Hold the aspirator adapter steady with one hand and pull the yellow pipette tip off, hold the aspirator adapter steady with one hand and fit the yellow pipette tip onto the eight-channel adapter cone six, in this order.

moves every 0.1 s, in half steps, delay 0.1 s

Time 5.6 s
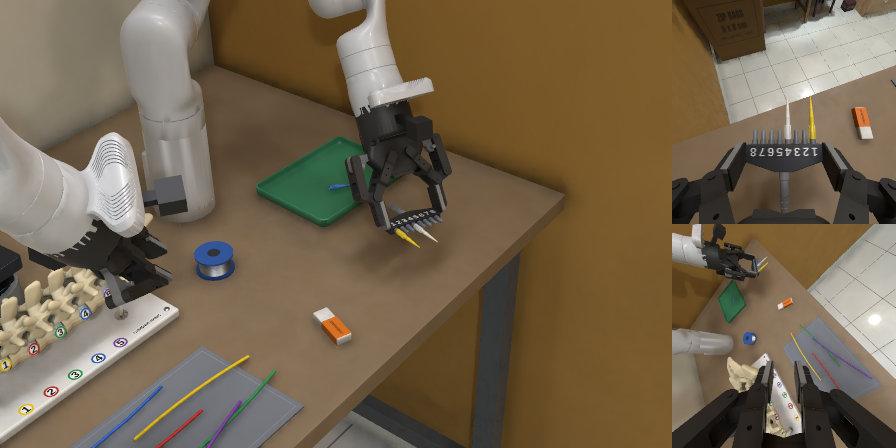C535 R451647440532576557521553418023e370537413 L517688514523579444410495456079e486547552

R517524502525512509500 L457490445488534498500
R517524502525512509500 L459490446489534499500
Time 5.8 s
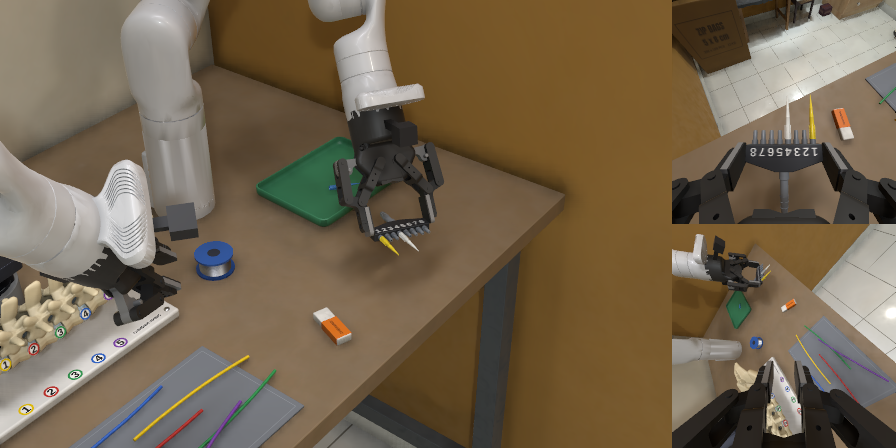C535 R453650441531571563515562423023e376540410 L512686507516576438405494468079e488548552

R517524502527512510500 L459490446489534499500
R518524501526512512500 L458490448488532498500
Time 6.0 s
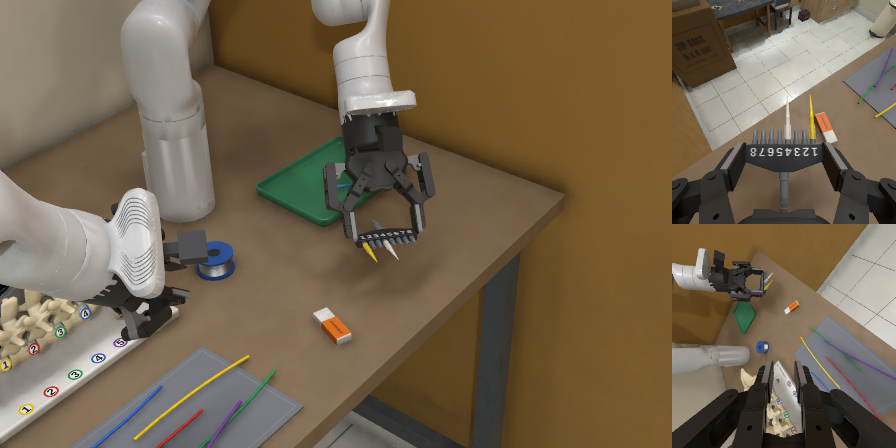C535 R455653441532566568509569428023e383542406 L507685501508574433402494482079e489549551

R515524501526512512500 L458490448488532498500
R516524504527512510500 L457488445488532498500
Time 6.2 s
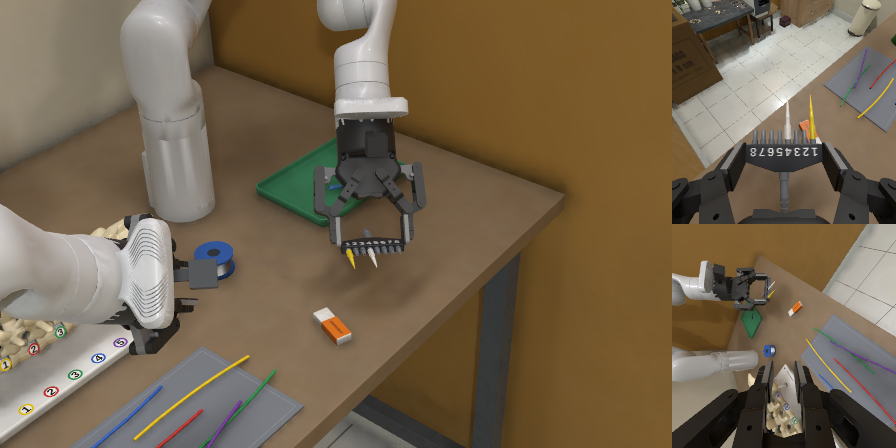C535 R457655441532561573502576435023e389546402 L502684495500571429400494494079e491550550

R518524501527512510500 L457488445487532500500
R518524505527512510500 L458490448489532499500
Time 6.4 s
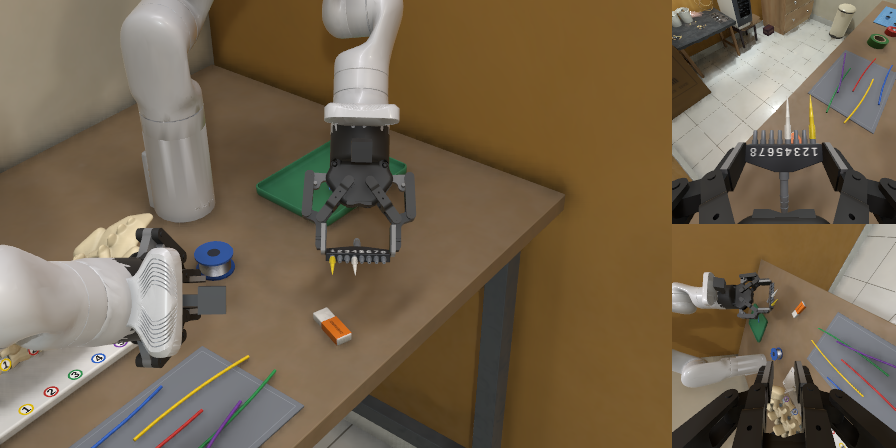C535 R459659441533553578494584446023e394550398 L496683488490566426401495510079e493552548

R520526509525512509500 L460490448489532499500
R526534528522510510500 L461490451489530499500
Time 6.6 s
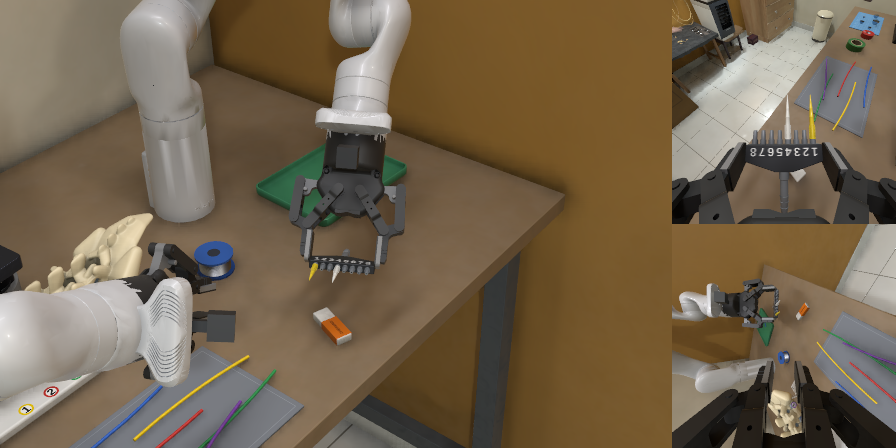C535 R461661442535548580490587452023e400555394 L493682483483564425402496520079e494553545

R532540545519508508500 L463490455489528499500
R529538559511504504500 L472492464492522498500
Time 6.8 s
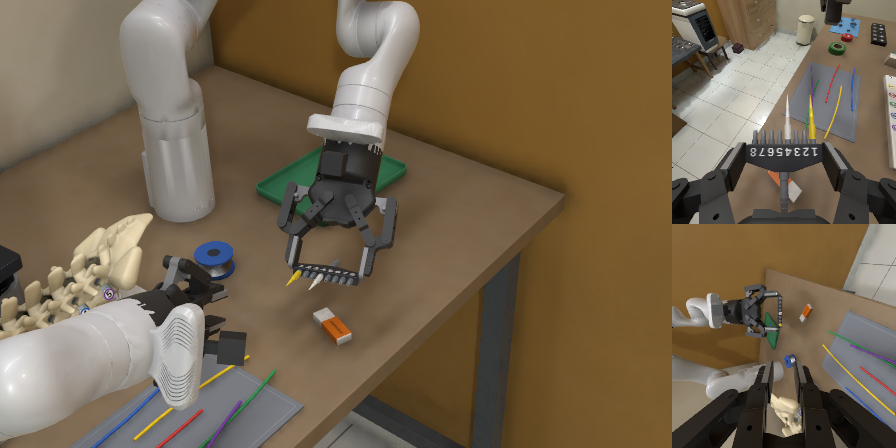C535 R464665446536543583485590460023e407561392 L488681478475561425405498531079e496554543

R526530553 L480496473494516499500
R520520547500502500500e527514526 L492496486496508500500
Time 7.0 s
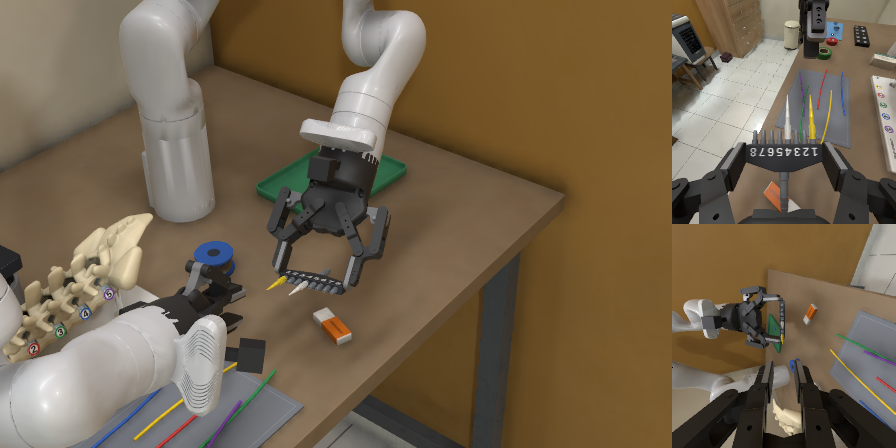C535 R468669452536540584484591463023e411564393 L486680474469560426407500538079e497555541

R514516533 L496498495498504499500
R506508519
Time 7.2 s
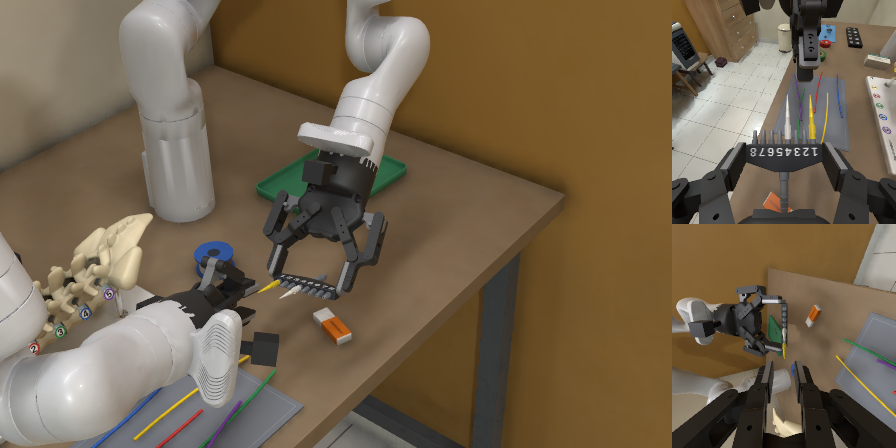C535 R470671457537540584483591463023e413565395 L485680473467559426409500540079e497556541

hold
hold
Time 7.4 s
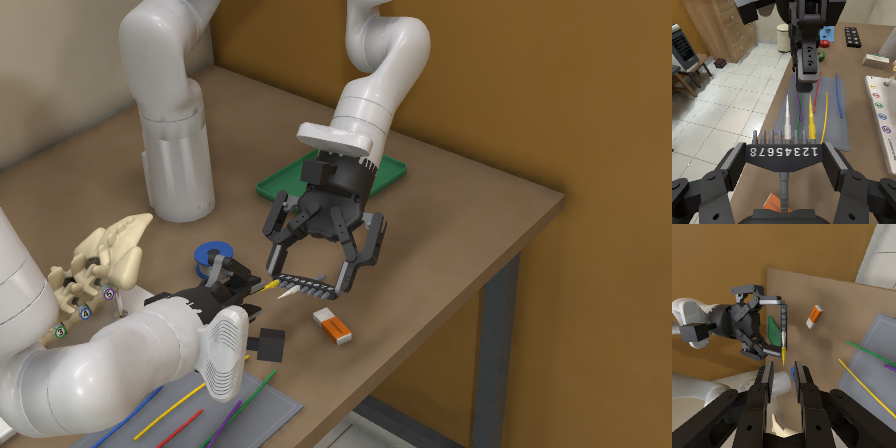C535 R470672458537541584483591463023e414566396 L485680473467559426409501541079e497556541

R500500500
hold
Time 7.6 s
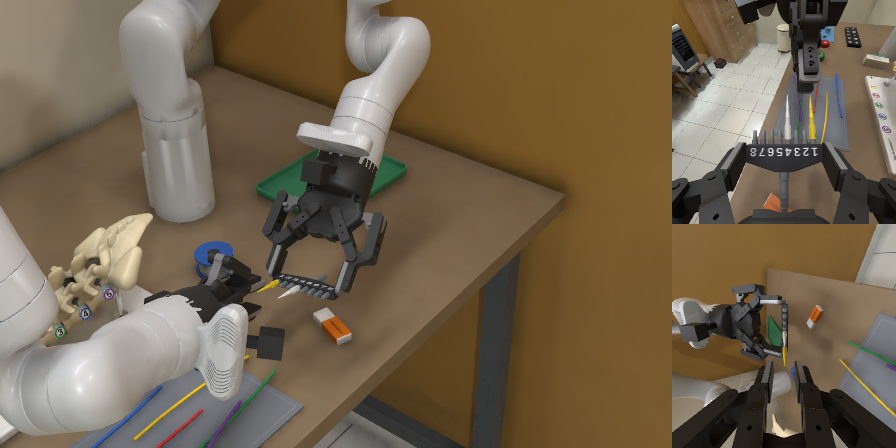C535 R470672458537541584483591463023e414565396 L485680473467559426409501541079e497556541

hold
R508510518
R517520536
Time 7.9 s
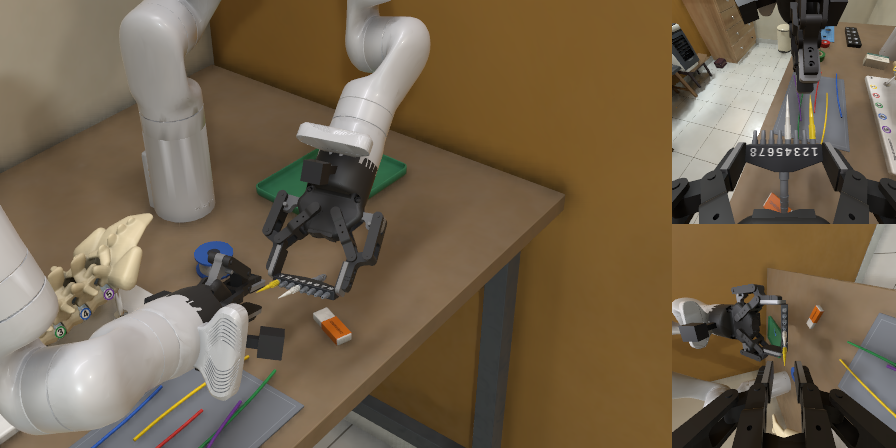C535 R471673459537541583483591463023e414566396 L485680473467559426409501541079e497556541

R517520544
R516516534
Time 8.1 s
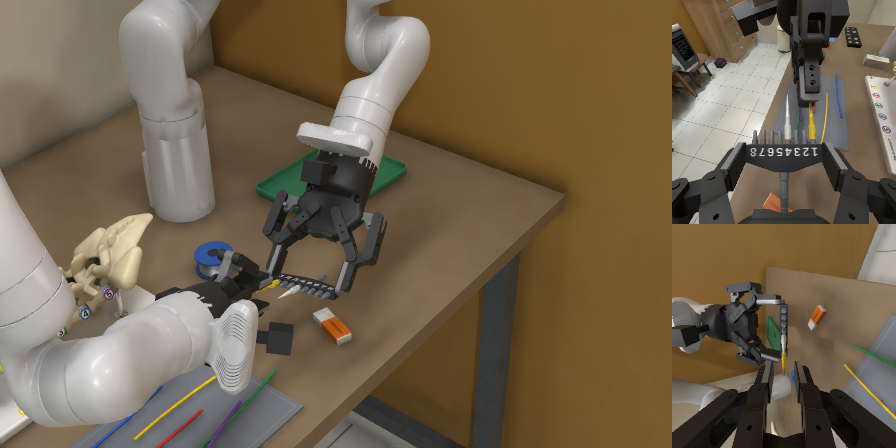C535 R473675464537541584483591463023e417568398 L485680473467559426409500541079e497556541

R512514529
R508510523
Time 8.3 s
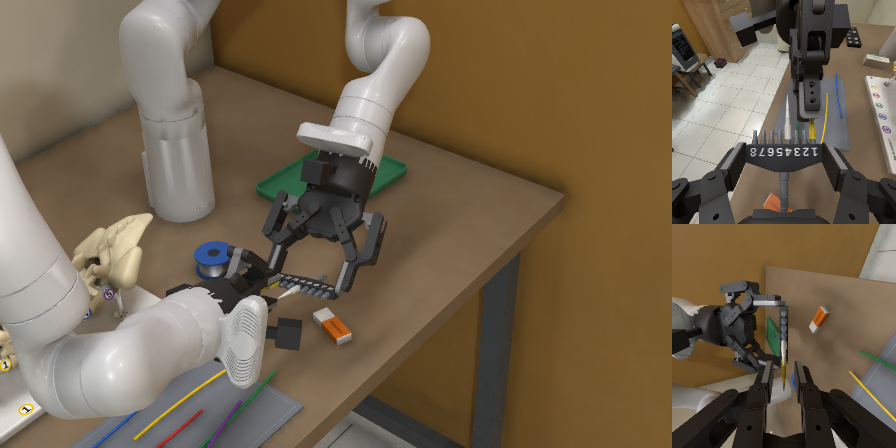C535 R474677468537541584483591463023e419570400 L485680473467559426409501541079e497556541

hold
R501502503
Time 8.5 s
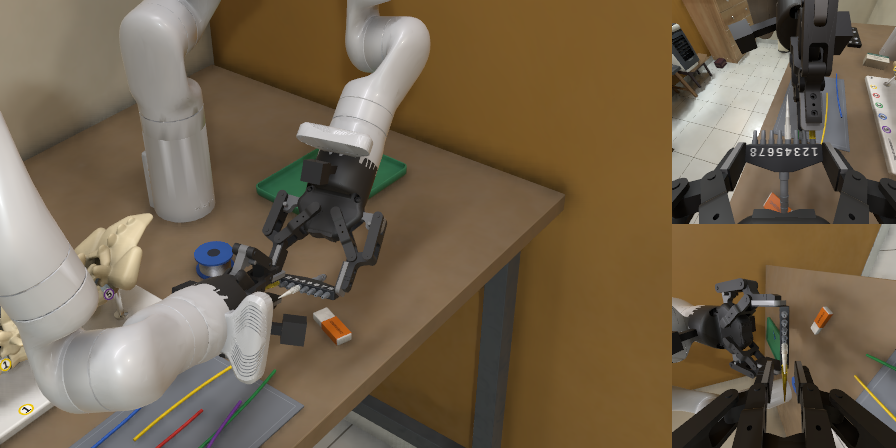C535 R475677469537541584483591463023e420570401 L485680473467559426409501541079e497556541

hold
hold
R500500500501500498476
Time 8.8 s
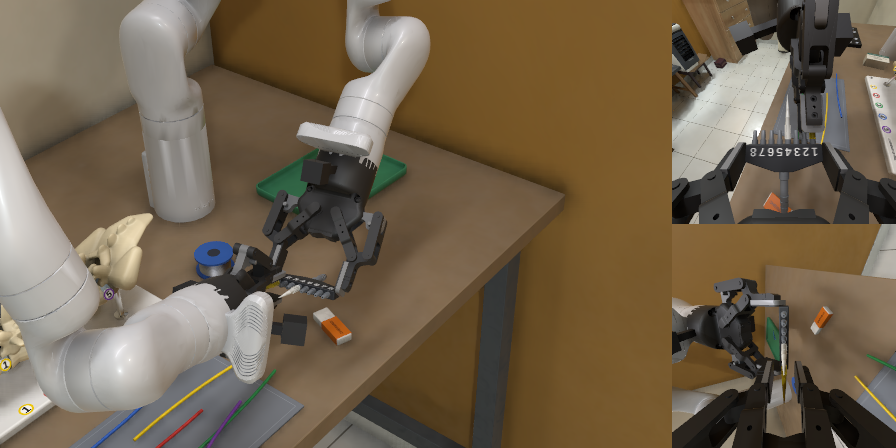C535 R475677469537541584483591463023e420570401 L485680473467559426409501541079e497556541

hold
hold
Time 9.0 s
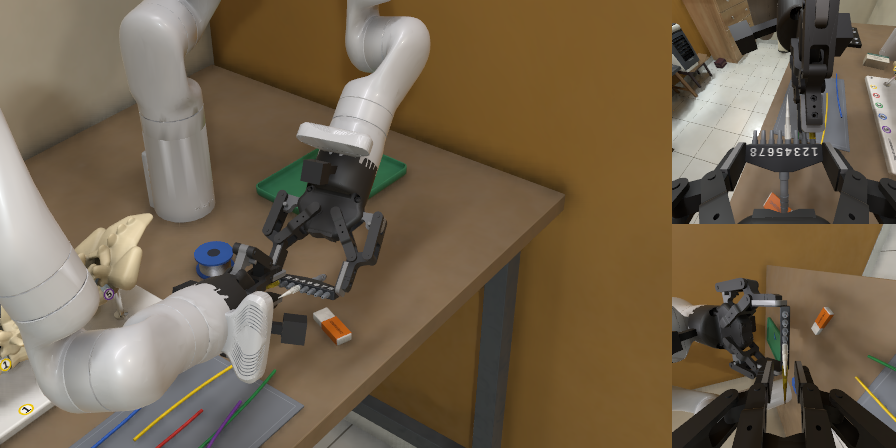C535 R475677469537540584484592463018e420571400 L485680473467559426409501541079e497556541

hold
hold
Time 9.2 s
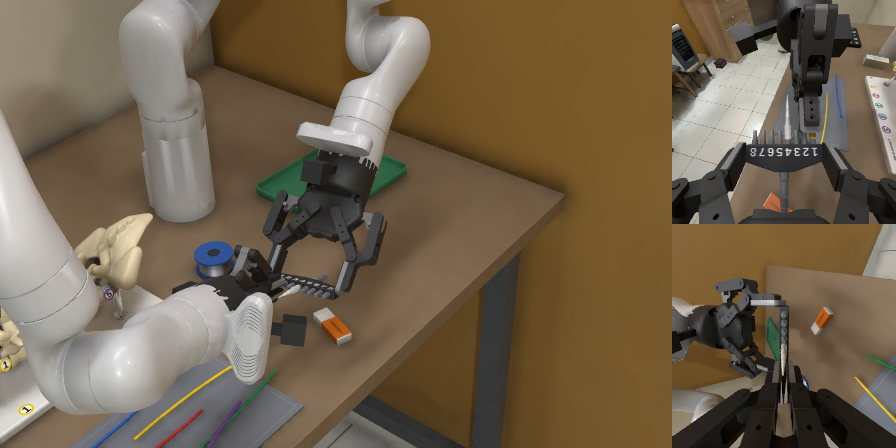C535 R475677469537540584484592463005e420571400 L485680473467559426409500541079e497556541

hold
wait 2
R498496495
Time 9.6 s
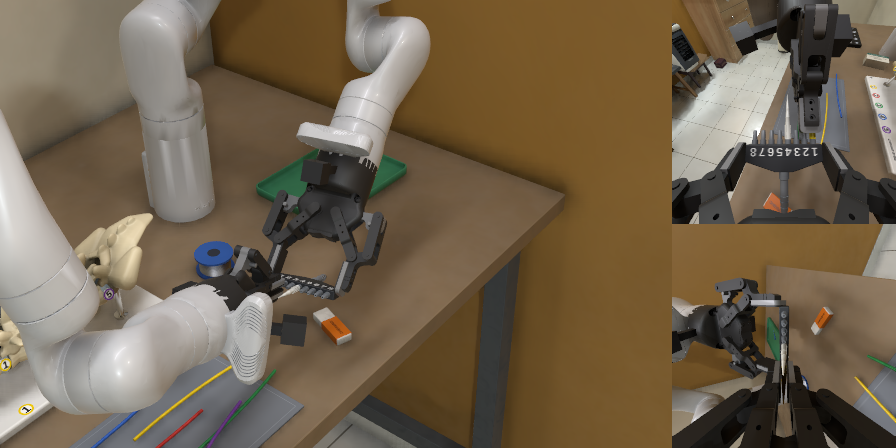C535 R475677469537540584484592463005e420571400 L485680473467559426409500541079e497556541

R496494491
R492492482
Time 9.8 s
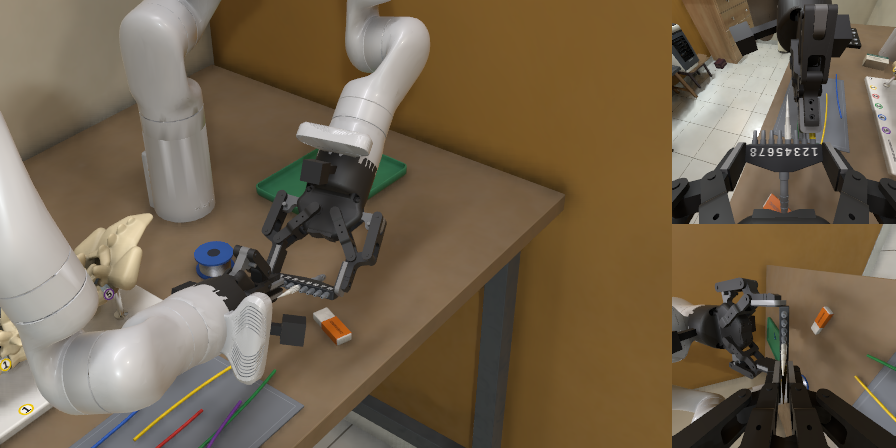C535 R475677468537540584484592463005e420570400 L484679473467559426409500541079e497556541

R489488474
R484482462
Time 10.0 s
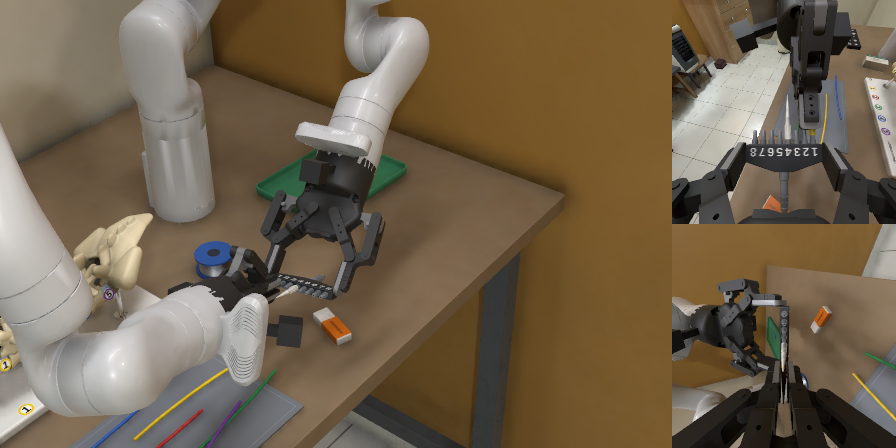C535 R474676466537540584484592463005e418569399 L485680473468559426409500540079e497556541

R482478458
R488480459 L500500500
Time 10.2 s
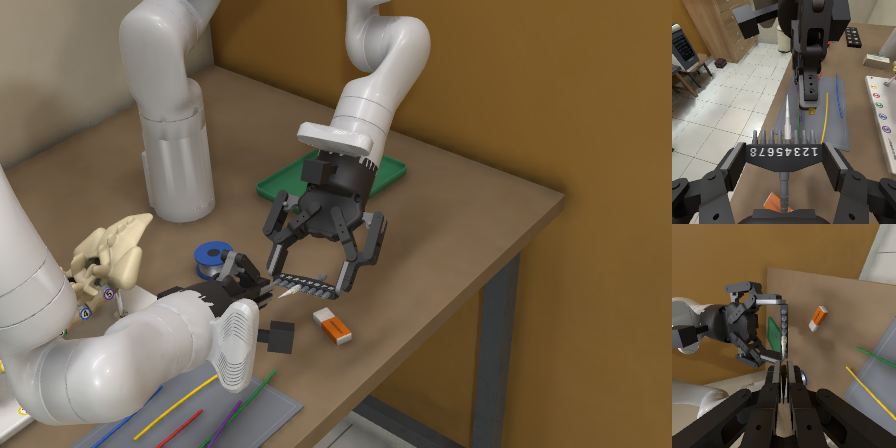C535 R471673461538540584484592463005e415567396 L485680473467559426409501541079e497556541

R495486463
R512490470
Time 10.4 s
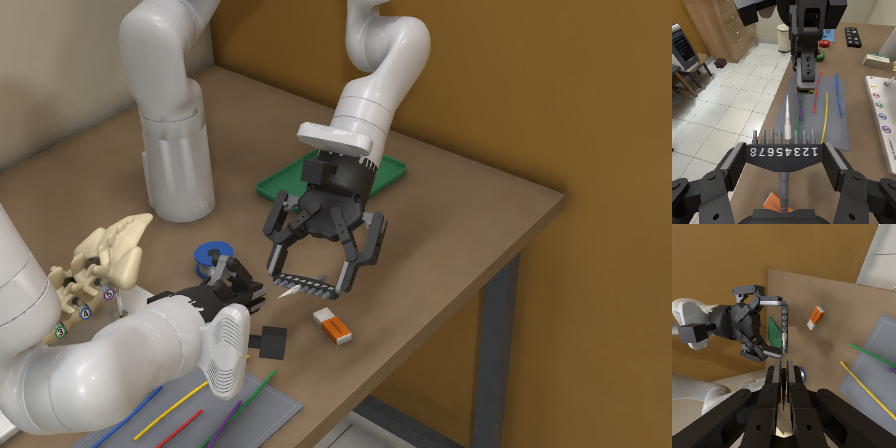C535 R471671457537540584484592463005e413566395 L485680473467559426409501541079e497556541

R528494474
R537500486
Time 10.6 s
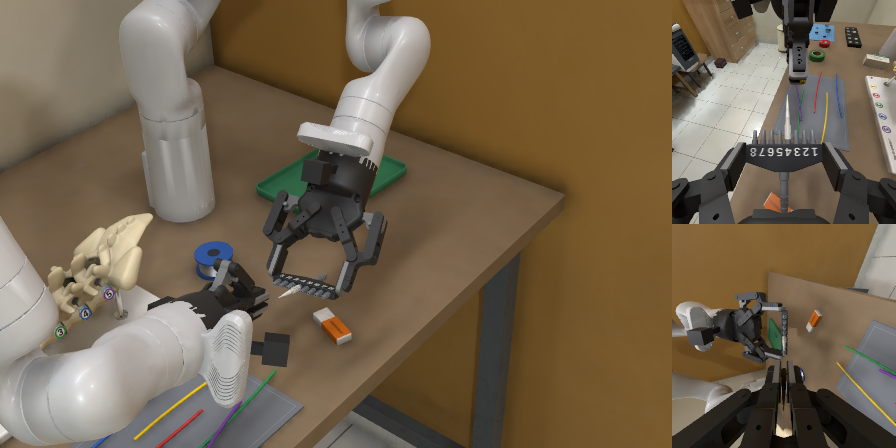C535 R474671454537540584484592463005e414566394 L485680473467559426409500541079e497556541

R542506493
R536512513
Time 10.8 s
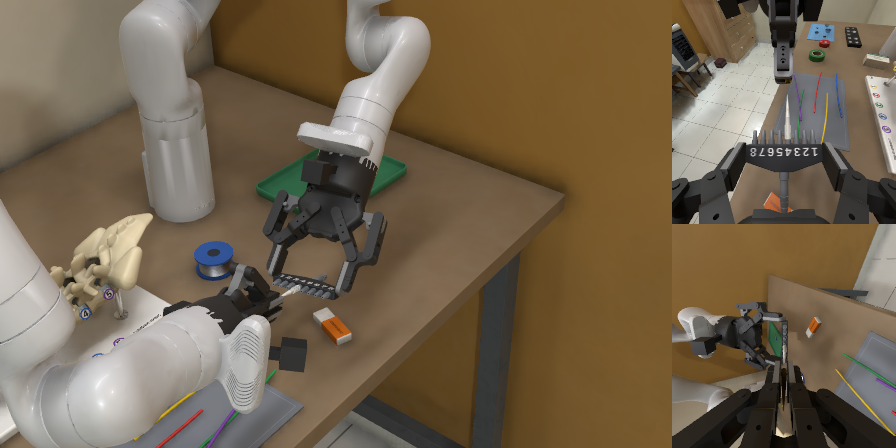C535 R478671453537540584484592463005e415568393 L485680473467559426409500541079e497556541

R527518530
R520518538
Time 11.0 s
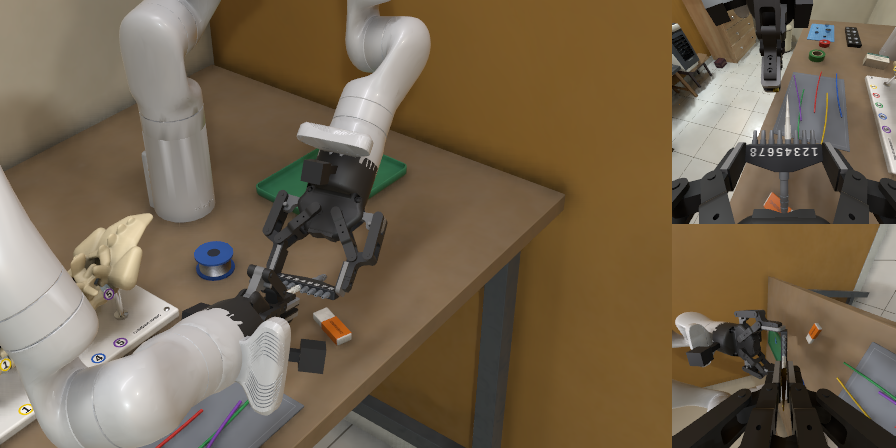C535 R481673456537540584484592463005e418571395 L485680473467559426409501541079e497556541

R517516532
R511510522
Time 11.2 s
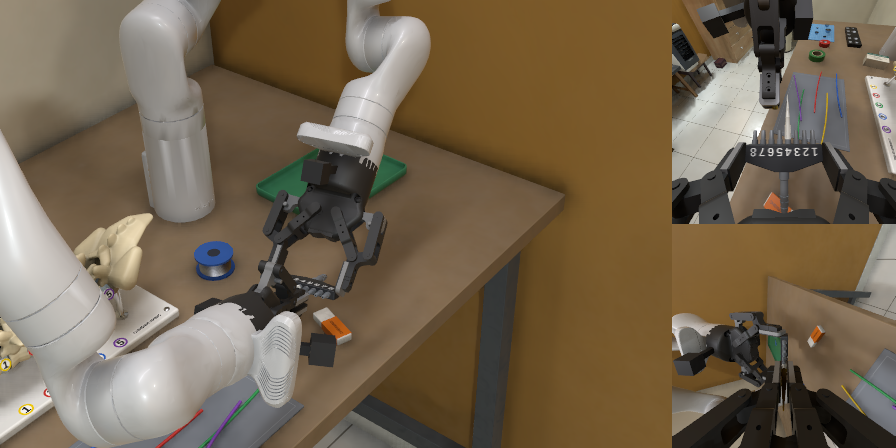C535 R483675460537540584484592463005e420572396 L485680473467559426409501541079e497556541

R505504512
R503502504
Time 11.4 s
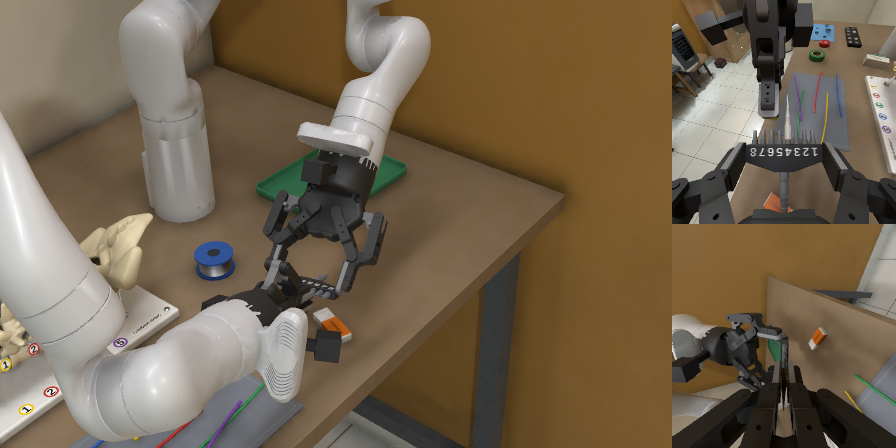C535 R484676461537540584484592463005e421573397 L485680473467559426409501541079e497556541

hold
hold
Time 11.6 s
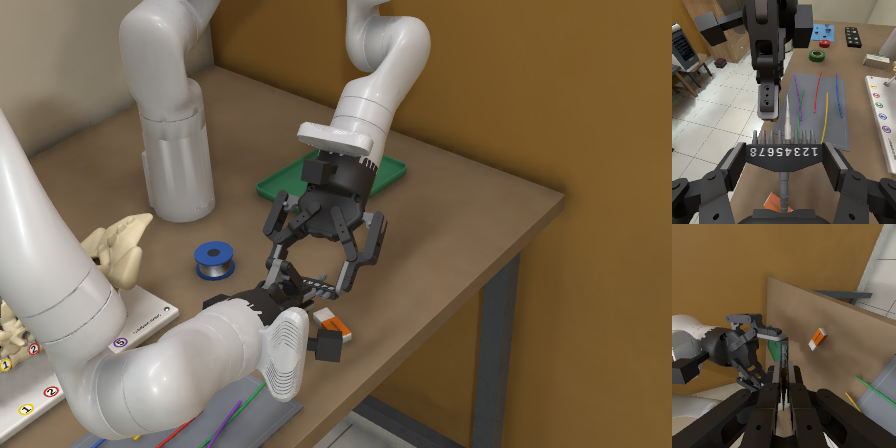C535 R484676461537540584484592463005e421573397 L485680473467559426409500541079e497556541

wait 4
R504502502
R506502506
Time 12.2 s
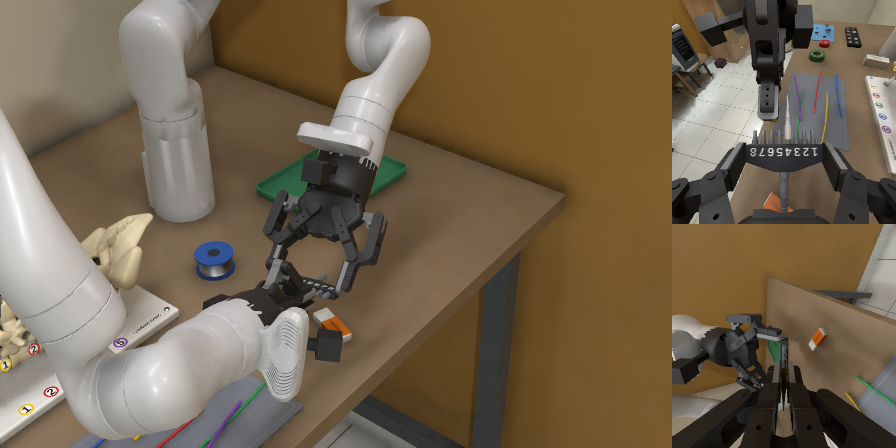C535 R485676461537540584484592463005e421573397 L485680473467559426409500541079e497556541

R505504507
R503504506
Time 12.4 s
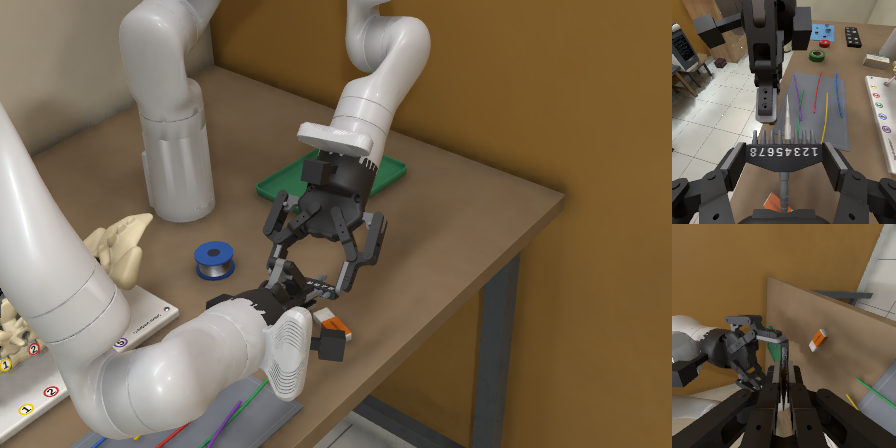C535 R485676462537540584484592463005e421573398 L485680473467559426409500541079e497556541

R503504506
R504502509
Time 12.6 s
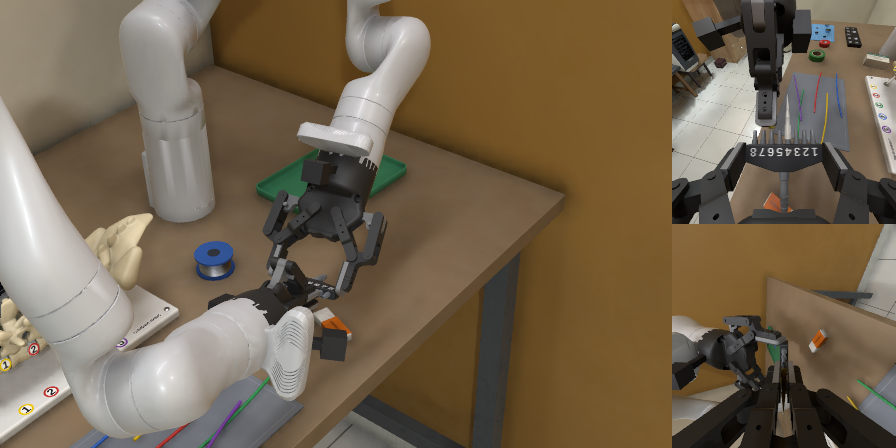C535 R486677463537540584484592463005e422574398 L485680473467559426409500541079e497556541

R505504512e505500516
R506506515e507502517
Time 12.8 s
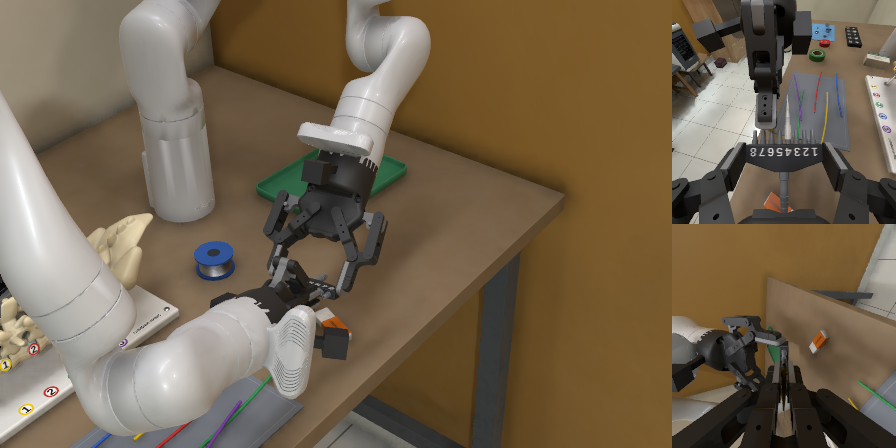C535 R486677464537540584484592463005e422574399 L485680473468559426409500540079e497556541

R507508517500500500500e508506511
R507508520
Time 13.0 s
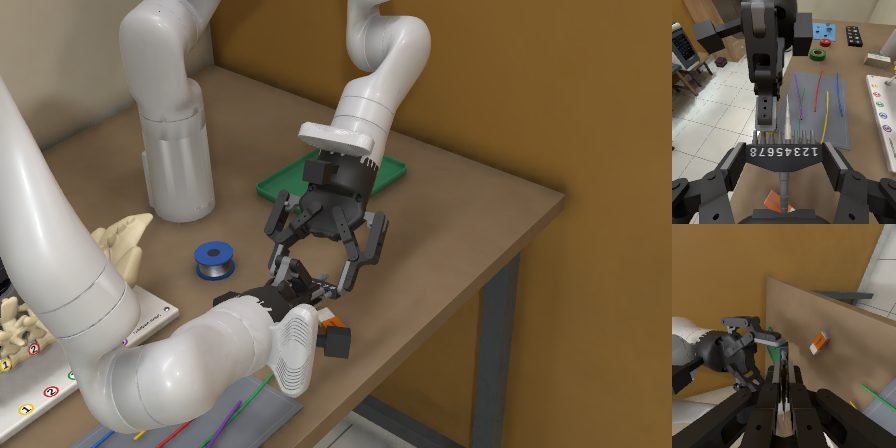C535 R487678465537540583484591463005e423574400 L486680474468560426408500540079e497556541

R505506516
hold
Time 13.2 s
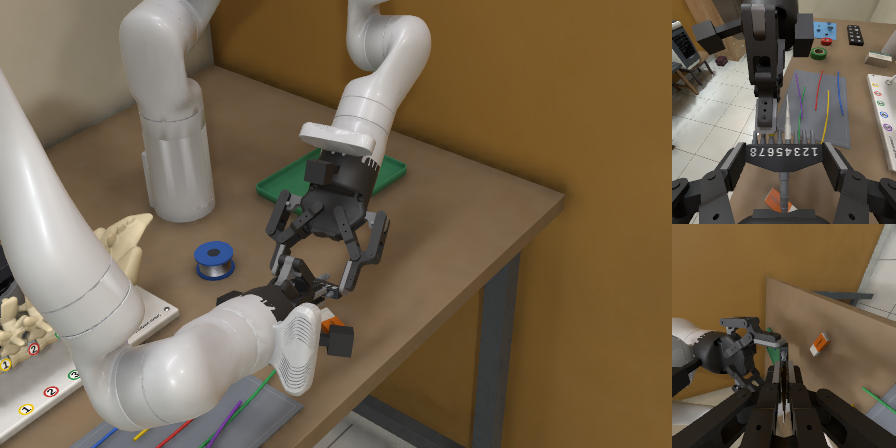C535 R487678466537540584484591463005e423575401 L486680474468560426408500540079e497556541

hold
R497498501
R494494494
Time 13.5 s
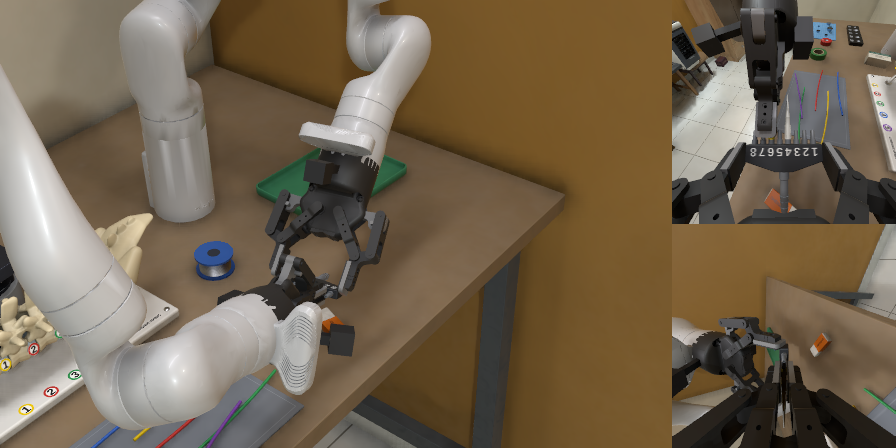C535 R487678466537540584484592463005e423575400 L485680474468559426408500540079e497556541

R495496493
hold
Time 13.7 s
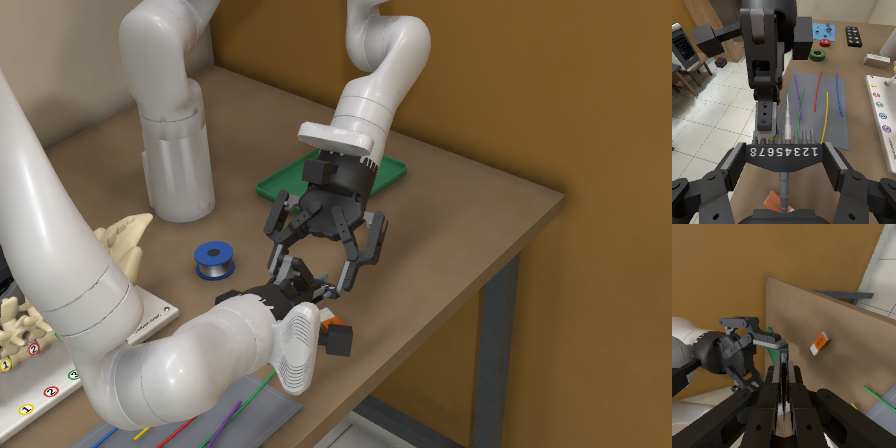C535 R486678465537540584484591463005e423574400 L485680473467559426409501541079e497555541

hold
hold
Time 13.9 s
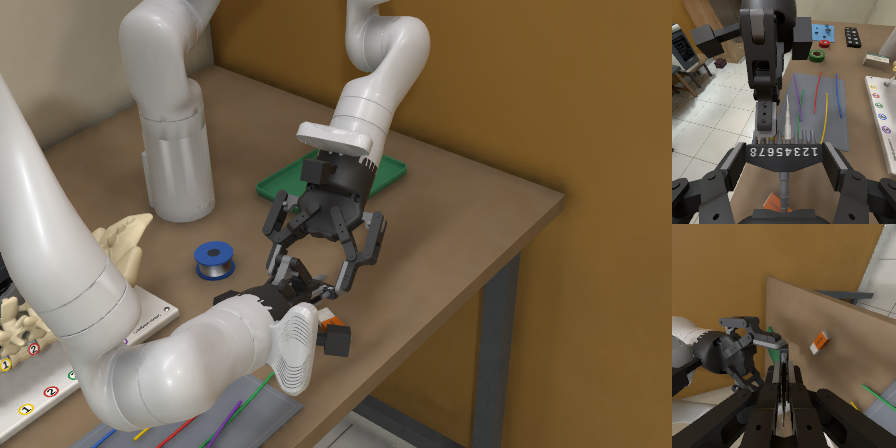C535 R486678465537540584484592463005e423574400 L485680473467559426409501541079e497556541

hold
R500498500500500500518
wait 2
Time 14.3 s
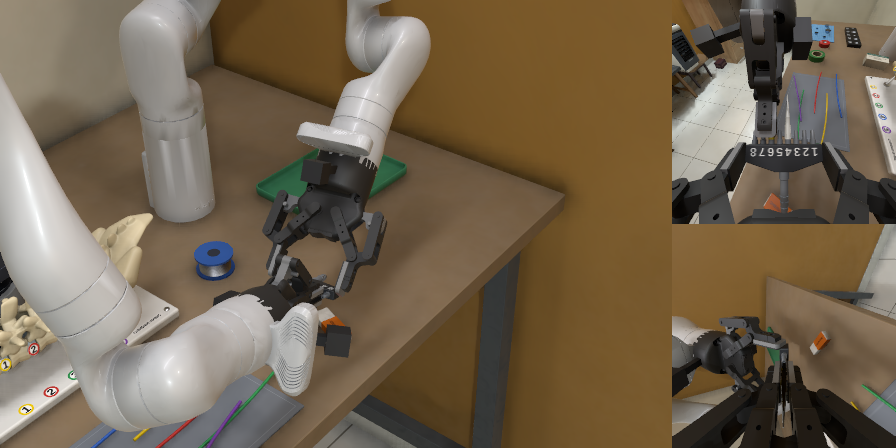C535 R486677465537540584484591463008e423574400 L485680473467559426409501541079e497556541

hold
hold
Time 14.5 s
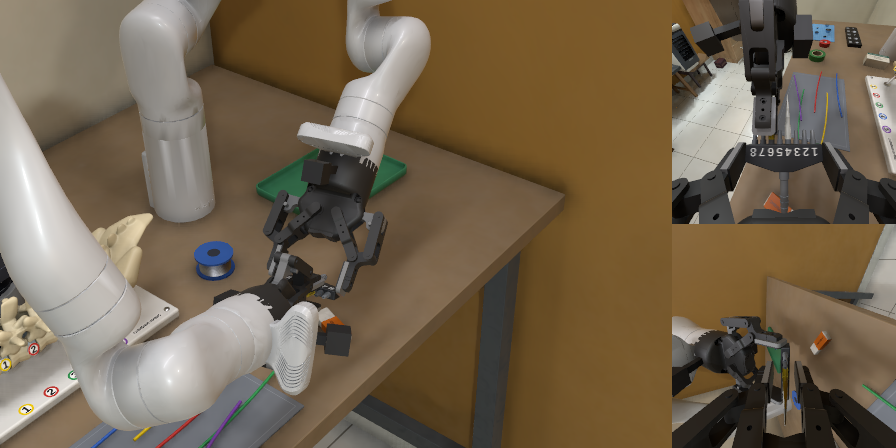C535 R486677465537540584484592463024e423574400 L485680473467559426409500541079e497556541

hold
R488488471 L505506512
R475474441 L512512527500498500500
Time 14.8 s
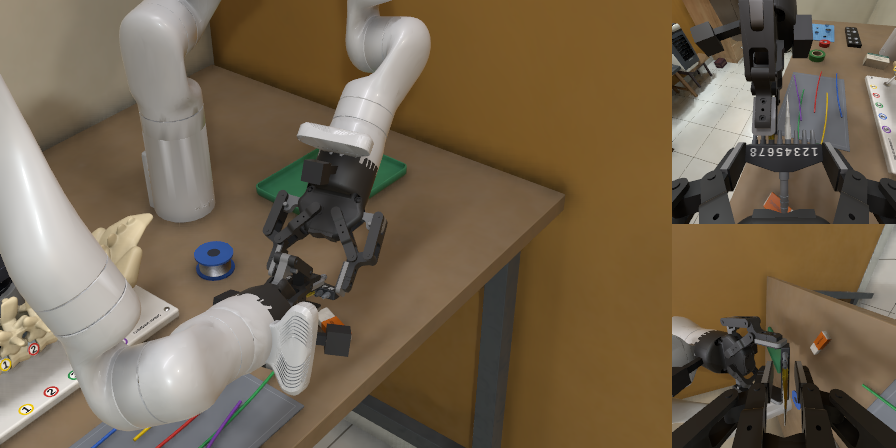C535 R486677465537540584484592463024e422573399 L485680473467559426409501541079e497556541

R469462419 L524512536504488502500
R461460422 L531508540508478502500
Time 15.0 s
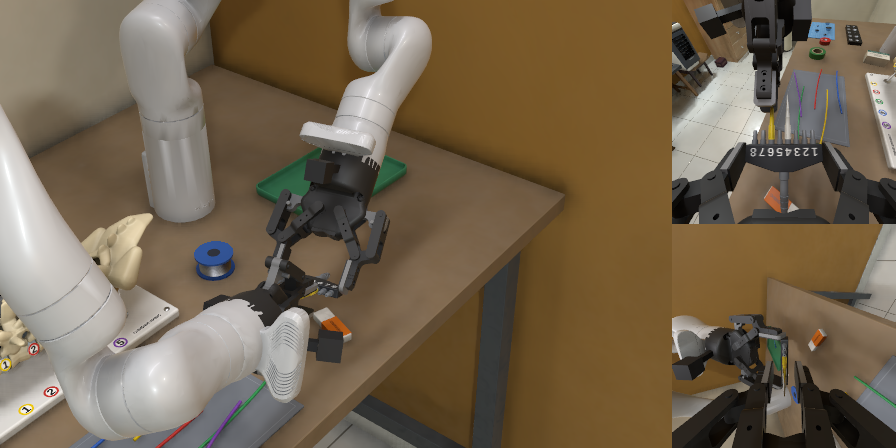C535 R483673456538540583484591463024e417570395 L487681477469559426408500539079e499557543

R465460417 L537508545511472501500
R466466425 L539510549512468502500
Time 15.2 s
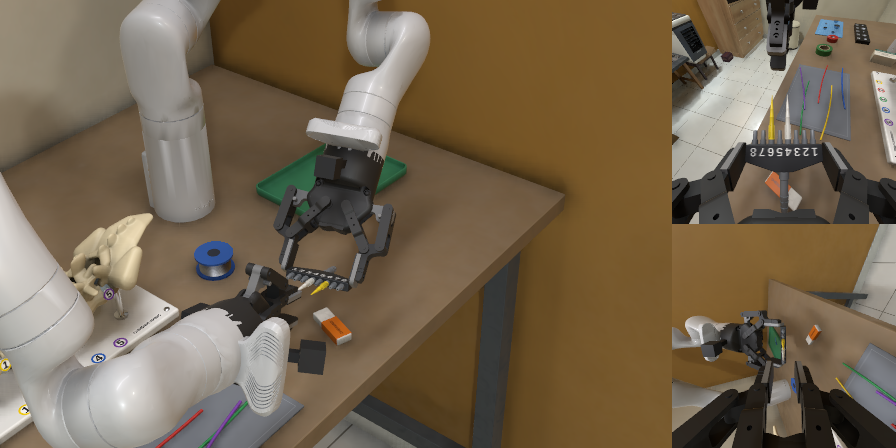C535 R479669447538540583484591463024e412566391 L491682482476562425404498529079e497555546

R473472440 L541510550512466502500
R482480458 L540508552510468503500
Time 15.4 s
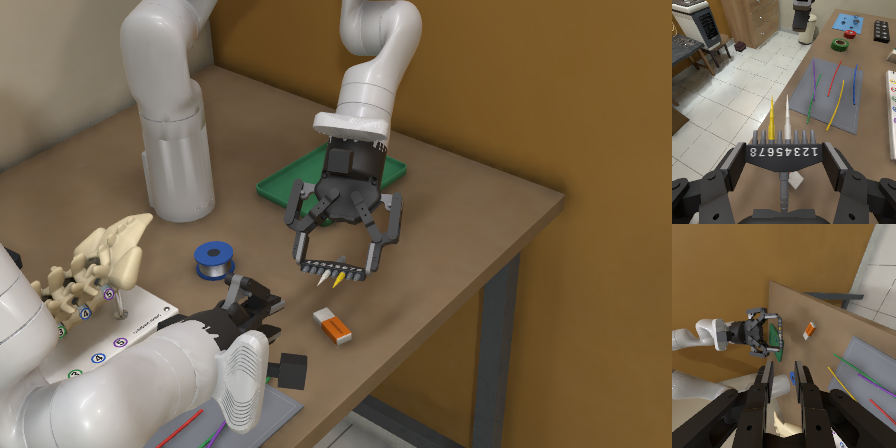C535 R475665438538540583484591463024e409564388 L496684488487566426401496514079e496553549

R491490479 L542508552511466501500
R498496492 L541510550512466502500
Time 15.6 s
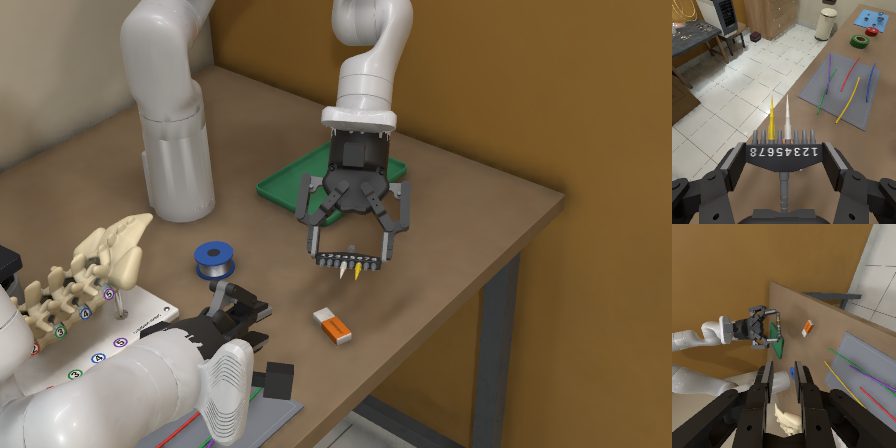C535 R473663436538540583484591463024e407563387 L500684493493567427400495504079e494552551

L541510550512468502500
L542510552512468502500
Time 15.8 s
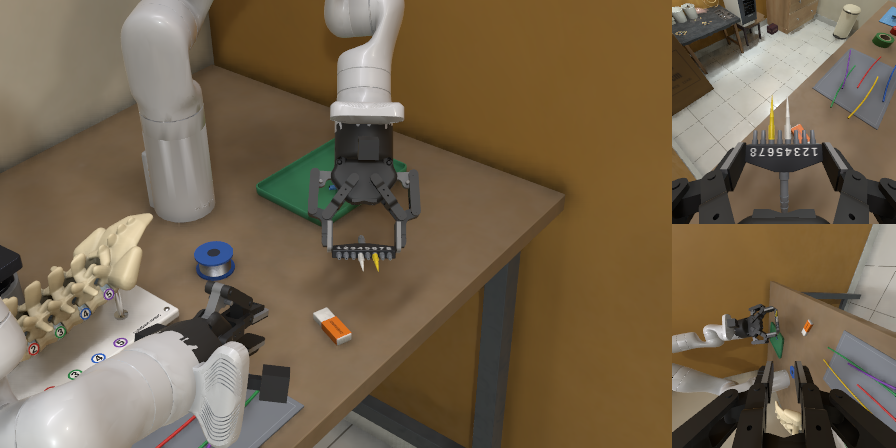C535 R473663435537540584484592463024e407563387 L506686500504572430401494488079e492551553

L540510552512466502500
L540508552512466502500
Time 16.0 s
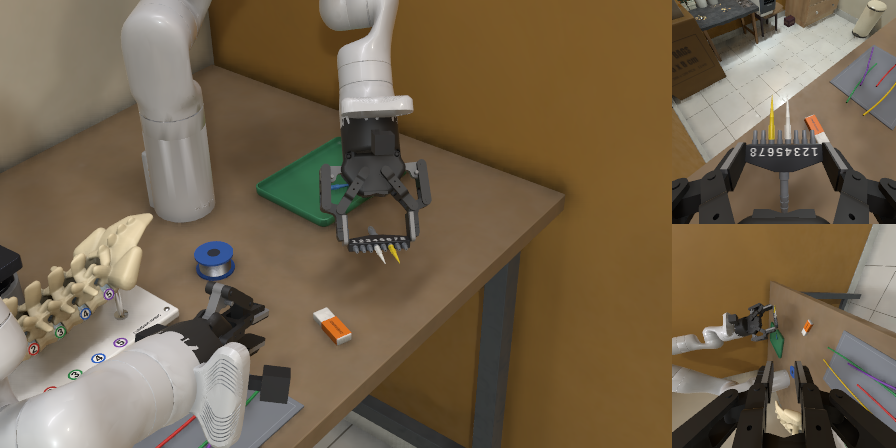C535 R473663435537540584484592463024e407564387 L509687504510574433403493478079e490549553

L540508552512468502500
L540510552512468502500
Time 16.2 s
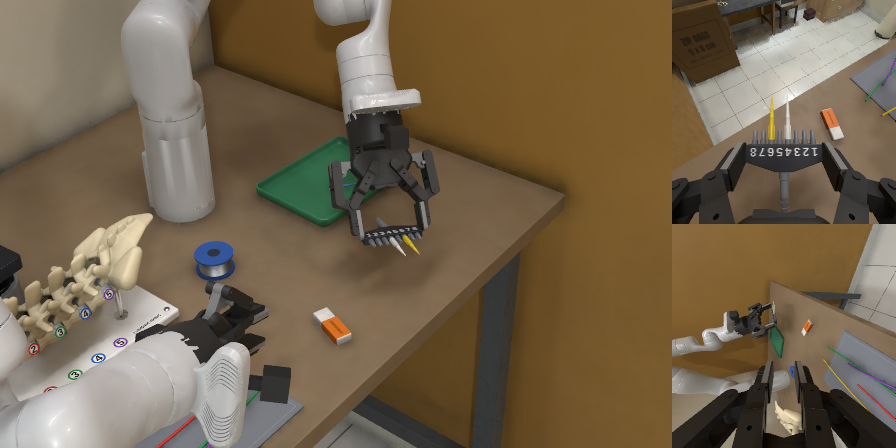C535 R473663436537540584484592463024e407564387 L514688510517577439406493465079e488548554

L540510552512468502500
L540510552512466502500
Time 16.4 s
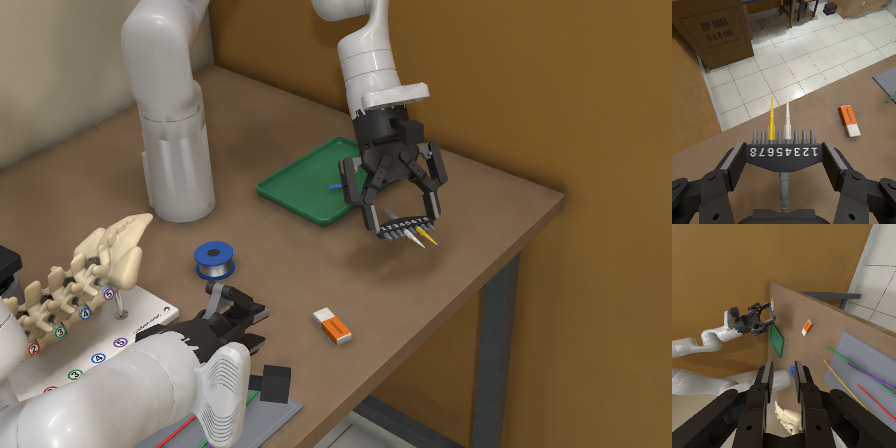C535 R473663436537540584484592463024e408564387 L518689516524580445412494454079e487547553

L542510552512466502500
L540512552512468502500
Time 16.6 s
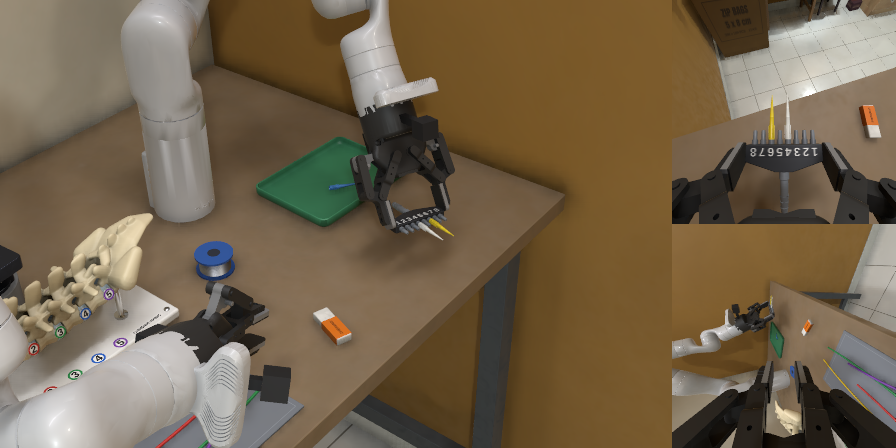C535 R473663436537540584484592463024e408564387 L523690522529583452419495442079e486547552

L540524552512468502500
L537538550511468501500
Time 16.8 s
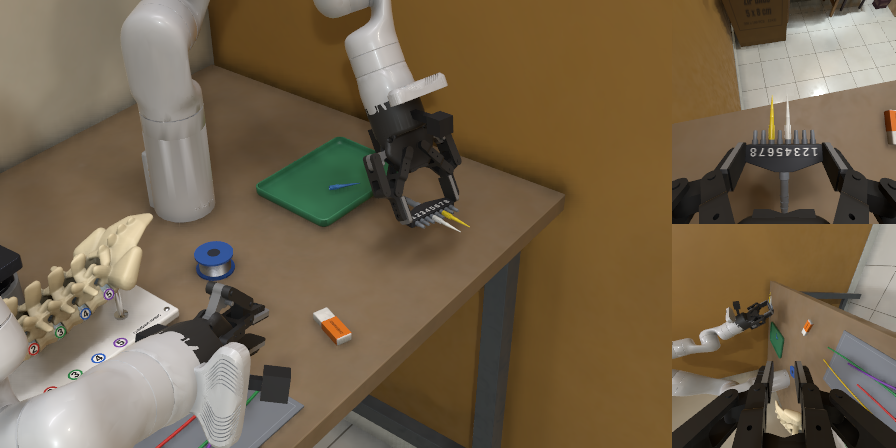C535 R473663436537540584484592463024e407564387 L527692528534585459426497432079e487548550

L523552533507480499500
L508556514504492500500
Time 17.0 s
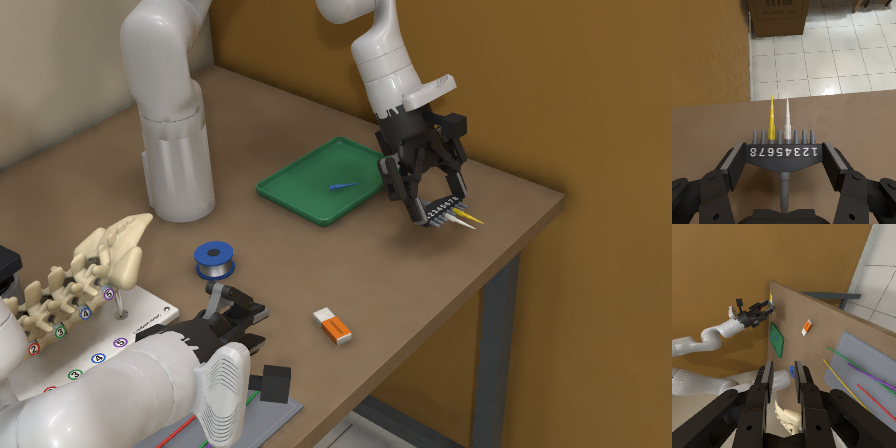C535 R473663436537540584484591463024e407563387 L531697533538586466434499425079e493552547

L501538503503496499500
hold
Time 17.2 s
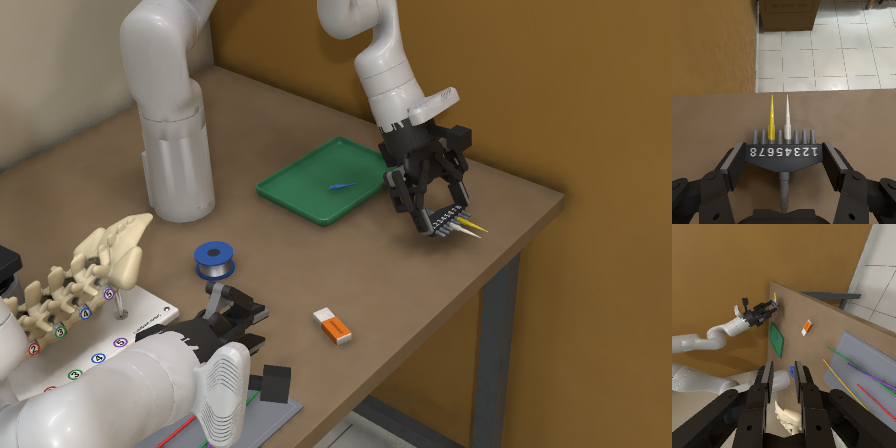C535 R473663436537540584484591463024e407563387 L532703534538587468436500423079e499557544

hold
hold
